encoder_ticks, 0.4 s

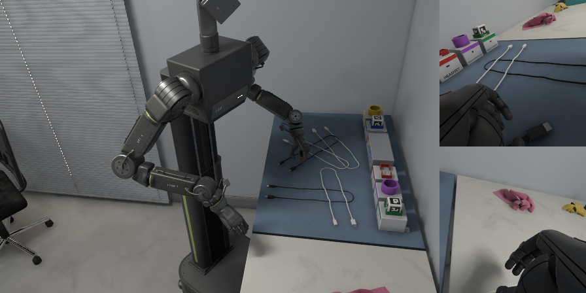R joints -34 31 -11 124 7 -42 48, 316 -196 107, 6 33 -94, 98 -17 0, 23, tips 13 22 105, 18 57 105, 3 57 105, -10 57 102, -23 59 92. L joints -43 21 19 98 84 -47 -47, 211 314 34, -6 -44 -90, -99 13 0, 14, tips 14 -20 91, 14 -58 91, 5 -36 62, -8 -34 56, -18 -33 50. Torso joints 930. Base. Camera 981 -896 1152, -59 56 -58, 73 68 -9
1664,2405,1918,3455,2129,1569,2594,23,13,22,105,18,57,105,3,57,105,-10,57,102,-23,59,92,1556,2283,2268,3161,2999,1517,1509,14,14,-20,91,14,-58,91,5,-36,62,-8,-34,56,-18,-33,50,930,0,0,2048

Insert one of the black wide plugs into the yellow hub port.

1664,2405,1918,3455,2129,1569,2594,23,13,22,105,18,57,105,3,57,105,-10,57,102,-23,59,92,1601,2250,2224,3089,2989,1543,1452,15,14,-20,90,14,-58,91,5,-36,63,-8,-34,56,-18,-33,50,930,0,0,2048
